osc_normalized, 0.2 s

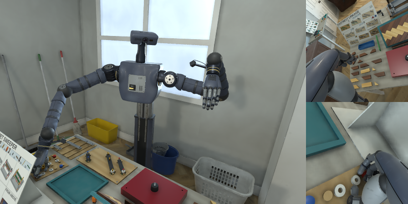R 622 -345 4, 0 0 -100, 98 21 0, 16, tips 18 25 107, 17 68 108, 6 44 74, -10 40 66, -21 39 60. L 408 454 470, 0 0 -100, -100 0 0, 96, tips 15 12 123, 21 -106 124, 4 -106 125, -13 -107 122, -28 -104 102. Base. Camera 1260 415 718, -92 -24 -30, -27 96 6

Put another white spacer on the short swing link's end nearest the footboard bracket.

[0.001, 0.000, -0.026, 0.001, 0.001, 0.015, 0.68, 0.000, 0.000, 0.000, 0.000, 0.000, 0.000, 0.000, 0.000, 0.000, 0.000, 0.000, 0.000, 0.000, 0.000, 0.000, 0.000, 0.000, 0.000, 0.000, 0.000, 0.000, -1.00, 0.000, 0.000, 0.000, 0.000, 0.000, 0.000, 0.000, 0.000, 0.000, 0.000, 0.000, 0.000, 0.000, 0.000, 0.000, 0.000, 0.000, 0.000]
